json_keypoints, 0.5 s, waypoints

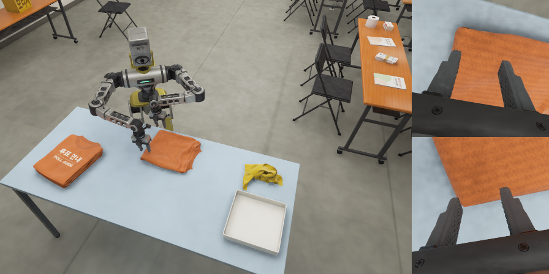R 535 -76 90, 7 10 -99, 51 85 12, 47. L 339 49 90, 6 10 -99, 52 85 12, 47. Base. Camera 1760 4 1430, -67 17 -72, 24 97 1
{"right": {"points": [527.1, -88.9, 208.8, 518.0, -104.9, 85.5, 552.5, -48.0, 93.8]}, "left": {"points": [331.9, 36.8, 208.7, 356.8, 77.2, 93.6, 322.2, 20.8, 85.6]}, "base": [0.0, 0.0, 0.000]}

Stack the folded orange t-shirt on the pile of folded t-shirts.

{"right": {"points": [517.1, -107.2, 153.8, 507.8, -123.0, 30.6, 543.7, -67.0, 38.9]}, "left": {"points": [323.6, 24.8, 153.5, 350.3, 64.1, 38.4, 314.1, 8.7, 30.4]}, "base": [0.1, 0.0, 0.000]}
